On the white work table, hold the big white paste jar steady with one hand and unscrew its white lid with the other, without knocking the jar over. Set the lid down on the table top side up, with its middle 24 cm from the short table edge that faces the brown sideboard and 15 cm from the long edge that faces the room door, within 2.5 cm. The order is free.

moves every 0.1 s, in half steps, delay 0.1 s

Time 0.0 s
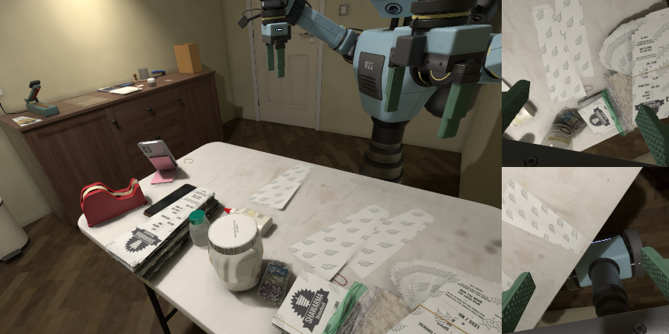C530 R515534447500600499483500599110e534493518 L562538342500600500517500401110e633504336

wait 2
L501504494498502500500
L501512485496504501500
L500520475494508501500e507514496
L501526467490512502500e509520494
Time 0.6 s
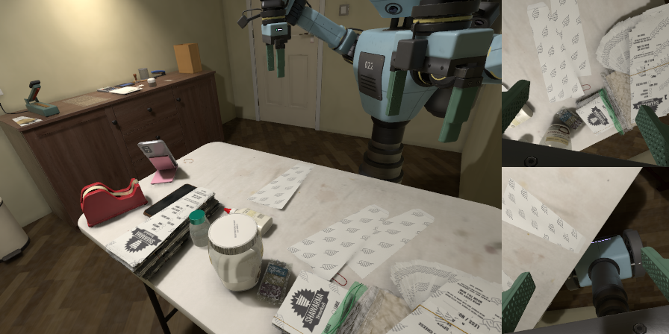C530 R515534447500600499483500599110e534493518 L562541339499600497513497401110e634506335

L501532459486516503500e511524493
L499540453484520504500e510530491
L497548451482524502500
L493552450480530501500
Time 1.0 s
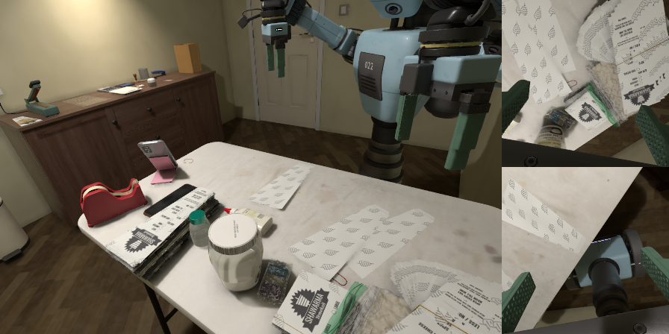C530 R515534447500600499483501599110e534493518 L562549329496599487499487401110e636513333

L486556450475536498500e502546489
L481558453472540496500e495550489
L472558459470546497500e491552490
L463554465468550493500e488550491
